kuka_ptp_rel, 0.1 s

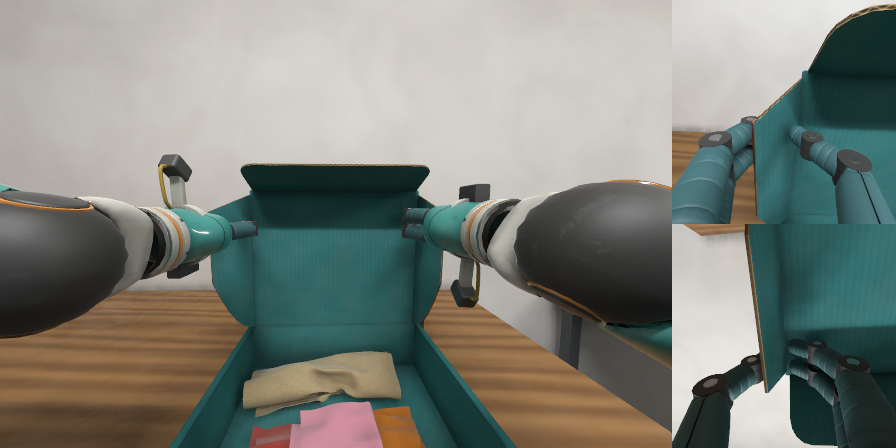R joints 37 33 -35 127 -27 -72 -31, 553 -145 1082, 100 -2 0, 2 100 1, 13, tips 0 -18 147, 12 12 146, -12 13 146. L joints 78 60 -86 129 -17 -88 -164, 553 165 1075, 100 2 0, 2 -100 0, 9, tips 0 13 146, 12 -13 147, -12 -13 147. Torso joints 482. Base. Head 0 4. Camera 200 0 1104, 100 0 -7, 0 -100 0

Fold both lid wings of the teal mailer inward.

R: PTP_REL {A1 -0.08, A2 0.59, A3 0.08, A4 0.31, A5 0.97, A6 0.97, A7 -0.04}
R: GRIP(0.0)
R: SET_thumb({thumb_x 0.0, thumb_y 0.9, thumb_z -0.8})
L: PTP_REL {A1 0.81, A2 0.41, A3 -1.04, A4 0.26, A5 -0.21, A6 0.88, A7 0.82}
L: GRIP(0.0)
